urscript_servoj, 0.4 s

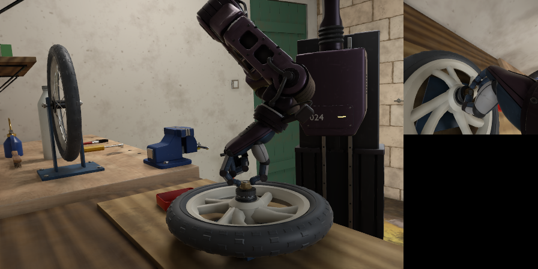R joints 123 10 -137 104 92 -76 142, 501 -94 107, 0 0 -100, 49 -87 0, 7, tips 14 25 90, 15 53 92, 6 38 53, -9 35 47, -18 35 42. Torso joints 636. Base. Camera 1036 119 278, -87 -48 -12, -48 88 -6
servoj([2.1423, 0.1760, -2.3894, 1.8080, 1.6016, -1.3185, 2.4831])
rq_move(231)
set_thumb([0.014, 0.025, 0.090])
set_index([0.015, 0.053, 0.092])
set_middle([0.006, 0.038, 0.053])
set_ring([-0.009, 0.035, 0.047])
set_little([-0.018, 0.035, 0.042])
set_torso([0.636])
set_base([0.000, 0.000, 0.0000])

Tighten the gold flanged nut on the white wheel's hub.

servoj([2.0946, 0.5265, -2.2890, 2.0726, 1.0590, -1.0643, 1.8665])
rq_move(208)
set_thumb([0.013, 0.020, 0.090])
set_index([0.014, 0.058, 0.092])
set_middle([0.006, 0.037, 0.055])
set_ring([-0.009, 0.034, 0.048])
set_little([-0.018, 0.034, 0.043])
